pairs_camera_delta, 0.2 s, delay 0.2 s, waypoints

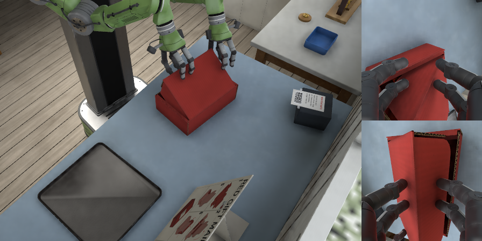R 1 -169 1151, 30 80 52, -61 -25 75, 41, tips 19 -28 147, 18 29 147, -18 29 146, -18 -28 147. L 158 -212 1224, 19 88 43, 41 33 -85, 39, tips 18 27 146, 18 -28 147, -18 -28 147, -18 27 146. Base. Camera 976, 1 -60 -80

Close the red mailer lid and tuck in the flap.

R: position x=-5 y=+11 z=+23 rotation rx=-5.6 ry=+4.3 rz=-3.3 grip=-1 thumb thumb_x=+0 thumb_y=+0 thumb_z=+1 index index_x=+0 index_y=-1 index_z=+0 middle middle_x=+0 middle_y=-1 middle_z=+0 ring ring_x=+0 ring_y=+0 ring_z=+0 | L: position x=+10 y=-40 z=-20 rotation rx=+0.1 ry=-0.1 rz=+0.0 grip=+1 thumb thumb_x=+0 thumb_y=+1 thumb_z=+0 index index_x=+0 index_y=+0 index_z=+0 middle middle_x=+0 middle_y=+3 middle_z=-1 ring ring_x=+0 ring_y=-1 ring_z=+0 | base forward=+0 left=+0 turn_left=+0.0
